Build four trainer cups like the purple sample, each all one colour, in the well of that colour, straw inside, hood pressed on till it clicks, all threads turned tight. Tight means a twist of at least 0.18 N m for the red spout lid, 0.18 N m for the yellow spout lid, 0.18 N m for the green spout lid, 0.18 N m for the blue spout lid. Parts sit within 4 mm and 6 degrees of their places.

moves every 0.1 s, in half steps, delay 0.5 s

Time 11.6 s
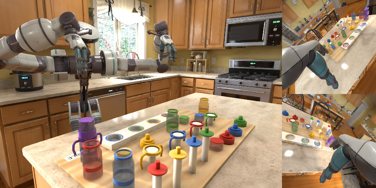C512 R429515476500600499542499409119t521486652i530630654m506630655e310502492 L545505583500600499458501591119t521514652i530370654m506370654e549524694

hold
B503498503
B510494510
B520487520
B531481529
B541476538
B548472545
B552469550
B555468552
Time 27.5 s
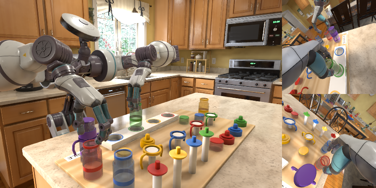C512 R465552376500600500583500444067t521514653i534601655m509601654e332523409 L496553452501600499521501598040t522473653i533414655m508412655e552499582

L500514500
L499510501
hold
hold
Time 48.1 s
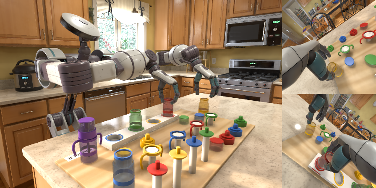C512 R538560501503600496584496445040t522526653i534586655m508587655e438520430 L593552514501600500426501567067t521485653i534399655m509398654e547507644

R500506500t502517497i499491498m500489496 L503514503499500501500t500497500i500502500m500501500
Rt501506499i500497499m500496499 L504530507t500494500i500505500m500505500
R500508500t500499500i500501500m500501500 L504542507
L503540503t500496500i500505500m500505500
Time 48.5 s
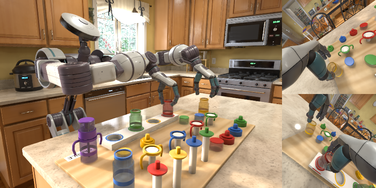C512 R538561500503600496583495445040t522526653i534586655m508587655e438519430 L593551514501600500426501567067t521485653i534399655m509398654e547507644

Rt500499500i500501500m500501500 L500532500t500496500i500505500m500505500
Rt500499500m500502500 L499522499i500505500m500505500
Rt500497500i500503500m500504500 Lt500497500i500506500m500504500
Rt500493500i500508500m500508500 L501504499t500496500i500506500m500504500
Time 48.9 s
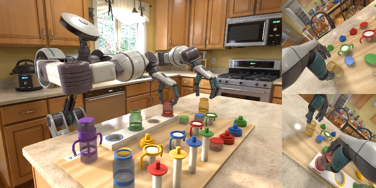C512 R538561500503600496584495445041t522526653i534587655m508588655e438519429 L593556515500600500426500567060t521482653i534402655m509401654e547509645

Rt500489500i499512500m500509500 Lt500496500i500506500m500504500
Rt500491500i500509500m500506500 Lt500496500i500506500m500504500
Rt500498500i500503500 Lt500501500i500501500m500504501
Rt500503500i500499500 Lm500504501
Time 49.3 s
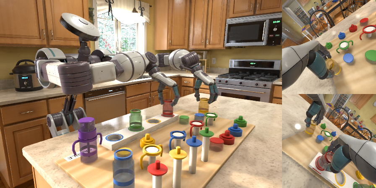C512 R538562500503600496584496445044t521525653i534589655m508590655e438520429 L593562515500600500426500567050t522477653i534408655m509407654e547511646

Ri500498500 Lt501490499i499506499m500503499
Lt501480496i499510498m499505497
R500496500t500498500i500501500m501502499 Lm499506497
R500480500t500497500i500503500m501503499 Lt501481496i499510498m499509497
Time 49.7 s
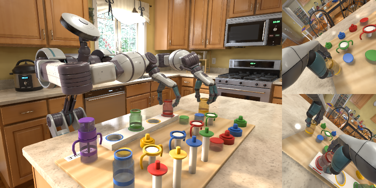C512 R538563500503600496584496445065t521514653i534600655m509599655e438520429 L594562515500600500426501567042t521475654i534414655m509412654e547511645

R500462494 L500496500t502482497
R489452468m500501500 L497480500m500510497e501486499
R479454435500502500500 L493458496t503481496i499511497e499482499
R468464412e431480454 L471432484e498476490
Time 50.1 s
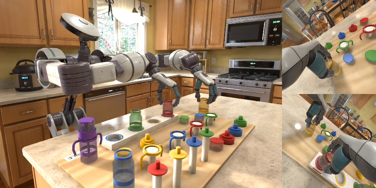C512 R538562500503600496584496445061t521517653i534599655m509599655e438520429 L594562515500600500426501567040t521474653i534415655m509412655e547511645

R464480402 L450422472t503479495i498512497m500511496e504472482
R464490399501502501500 L431424462t503478495e506470473
R465496398501504501500 L420438460t503476495i498513497m499513496e508470466
R468494398500506500500 L414444454t503475494e509468459
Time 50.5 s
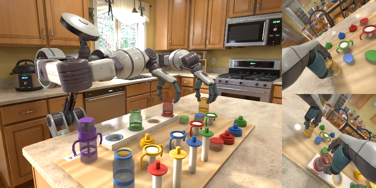C512 R537555496503600496583496445066t521515653i534601655m509602654e433516426 L594559515500600499426501567040t521474653i534415655m509412655e547509645

R466498399501506501500 L410452453e509468456
R465500400501504501500 L405458451e509468453
R464500399500504500500 L405462451e509468445
R465500398500504500500 L405466451e507466440
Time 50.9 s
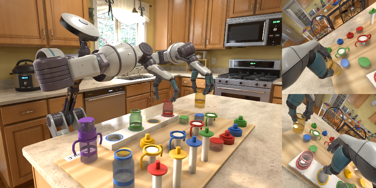C512 R529550475502600497583496444067t521515653i534601655m509602654e417515416 L582544509501600499426501567040t521473653i534415655m509412655e548503640

R465500398500504500500 L404470450e505464433
R466502399500504500500 L403476449e505468431
R466502399500504500500 L403484449e502466428
R465504400 L401504450
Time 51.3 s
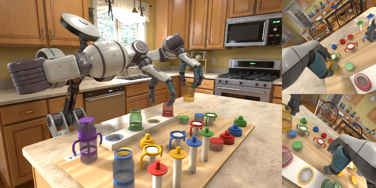C512 R522550454502600497581497441067t521515653i534601655m509602654e400516410 L562534499501600499426501567039t521473653i534415655m509412655e550496630

R464504399501504501500 L405522451
R465504398e440504493 L417550457e502498428
R466504399501504499500e445500494 L436574466e504512438
R465502400e448502497 L457586478e506528456
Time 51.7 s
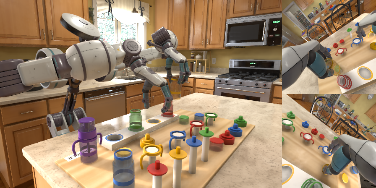C512 R515550432502600497579497439067t521515653i534601655m509602654e385517406 L542528488501600499426501567039t521473653i534415655m509412655e551489616

R465504400500504500500e455504498 L477584489e506534473
R466502399e462506500 L490564496
R468502400500502500500e467502499 L497540500
R464502399500504500500e470500499 L499518501
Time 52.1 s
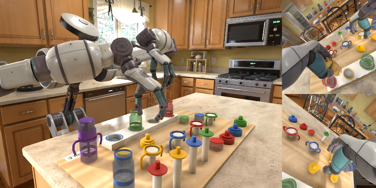C512 R507551410501600499578499437067t521515653i534601655m509602654e373518405 L522535478501600500426501567039t521473653i534415655m509412655e551488601

R464504402e472502501 L499508501
R468500406499504499500e483500500 Lt504476495i498514496m500513495
R473502419e489502500
R480506442500502500500e492504500
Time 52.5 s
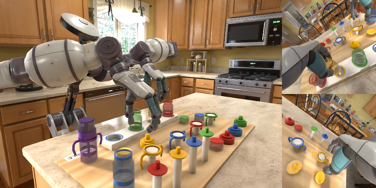C512 R500551389500600499576499435067t521515653i534601655m509602654e364519404 L518551476500600500426501567039t521473653i534415655m509412655e553493597

R488502464
R494500483
hold
hold
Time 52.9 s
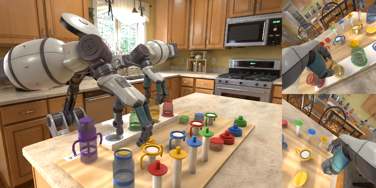C512 R492552369500600500575500433067t521515653i534601655m509602654e360520404 L518552476500600499426501567039t521473653i534415655m509412655e553494597

hold
L499508499499500499500
L497516500497500497500
L499524501
